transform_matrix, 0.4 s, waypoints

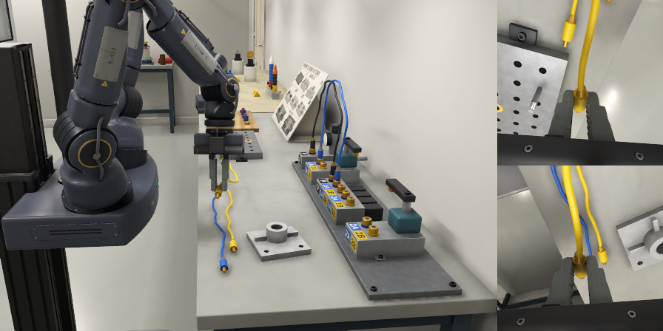R 344 -183 968, -3 -28 -96, 98 -18 2, 14. L 338 346 967, -4 27 -96, -98 -20 -2, 14. Base. Camera 322 -1176 1364, 9 94 -33, 100 -9 0
right matrix: 0.181 0.983 -0.032 0.344 0.944 -0.182 -0.275 -0.183 -0.277 0.020 -0.961 0.968; gripper: 0.014
left matrix: 0.201 -0.979 -0.039 0.338 -0.941 -0.204 0.271 0.346 -0.273 -0.018 -0.962 0.967; gripper: 0.014
base: 0.000 0.000 0.000

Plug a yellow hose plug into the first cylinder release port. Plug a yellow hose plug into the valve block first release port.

right matrix: 0.449 0.891 0.067 0.401 0.890 -0.452 0.054 -0.184 0.078 0.035 -0.996 1.014; gripper: 0.000
left matrix: 0.464 -0.883 0.067 0.399 -0.882 -0.467 -0.054 0.288 0.080 -0.034 -0.996 1.014; gripper: 0.000
